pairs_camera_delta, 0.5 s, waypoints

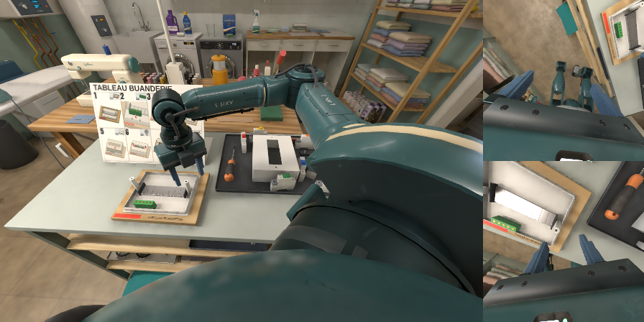R -150 43 490, -1 72 70, 82 -39 42, 59. L -335 105 136, 0 72 70, 71 -50 51, 110. Base. Head -45 44. Camera 497, 0 -72 -70

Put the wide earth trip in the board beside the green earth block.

R: position x=+126 y=-36 z=+38 rotation rx=-0.5 ry=+33.6 rz=+32.7 | L: position x=+1 y=+0 z=+1 rotation rx=+0.0 ry=+0.0 rz=+0.0 | base forward=+0 left=+0 turn_left=+0.0
